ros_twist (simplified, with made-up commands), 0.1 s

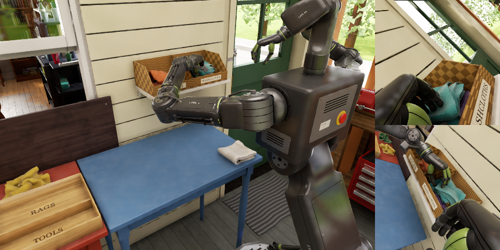R 446 -237 1228, 13 16 -98, 69 70 21, 28, tips 15 25 124, 21 68 125, 4 68 125, -12 68 121, -27 70 109. L 644 -17 1171, 43 -49 -76, -36 68 -64, 26, tips 15 -27 124, 21 -67 125, 4 -68 125, -12 -68 122, -28 -70 109. Base. Camera -411 733 1536, 75 -48 -46, -54 -84 -2

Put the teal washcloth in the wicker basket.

right_twist: {linear: {x: 0.000, y: 0.000, z: 0.000}, angular: {x: 0.00, y: 0.00, z: 0.00}}
right_gripper: {position: 0.028}
right_thumb: {thumb_x: 0.000, thumb_y: 0.000, thumb_z: 0.000}
right_index: {index_x: 0.000, index_y: 0.000, index_z: 0.000}
right_middle: {middle_x: 0.000, middle_y: 0.000, middle_z: 0.000}
right_ring: {ring_x: 0.000, ring_y: 0.000, ring_z: 0.000}
right_little: {little_x: 0.000, little_y: 0.000, little_z: 0.000}
left_twist: {linear: {x: 0.000, y: 0.000, z: 0.000}, angular: {x: 0.00, y: 0.00, z: 0.00}}
left_gripper: {position: 0.028}
left_thumb: {thumb_x: 0.000, thumb_y: 0.020, thumb_z: 0.000}
left_index: {index_x: 0.000, index_y: -0.020, index_z: 0.000}
left_middle: {middle_x: 0.000, middle_y: 0.000, middle_z: 0.000}
left_ring: {ring_x: -0.002, ring_y: -0.026, ring_z: 0.000}
left_little: {little_x: 0.000, little_y: 0.000, little_z: 0.000}
cmd_vel: {linear: {x: 0.000, y: 0.000}, angular: {z: 0.00}}
